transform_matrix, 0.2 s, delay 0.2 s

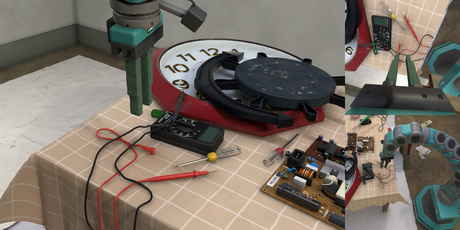R 568 -158 114, 12 4 -99, -98 -17 -12, 19. Camera 155 -495 403, 72 48 -50, 58 -82 4
matrix: 0.177 -0.977 0.119 0.568 -0.984 -0.173 0.043 -0.158 -0.021 -0.125 -0.992 0.114; gripper: 0.019

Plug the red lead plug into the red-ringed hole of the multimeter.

matrix: 0.163 -0.986 0.016 0.586 -0.962 -0.155 0.226 -0.158 -0.221 -0.052 -0.974 0.090
